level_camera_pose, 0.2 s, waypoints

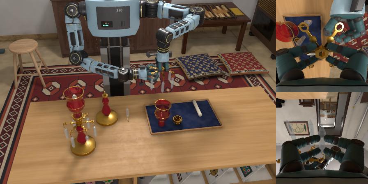R 139 913 1336, 99 -1 12, -12 -1 99, 6, tips 19 -11 109, 19 11 108, -19 11 108, -19 -11 108. L 136 856 1265, 0 100 5, -11 -5 99, 21, tips 19 18 109, 19 -19 109, -19 -18 109, -19 18 109. Base. Camera 1118, 0 62 78, 100 -1 0
R535728584599499512488499599006t500500500i500500500m500500500r500500500 L534714566500600505489495599021t500500500i500500500m500500500r500500500 B500500500

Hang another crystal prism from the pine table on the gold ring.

R535728584599499512488499599004 L534714566500600505489495599006t500491494i501512493m501513491r501488492
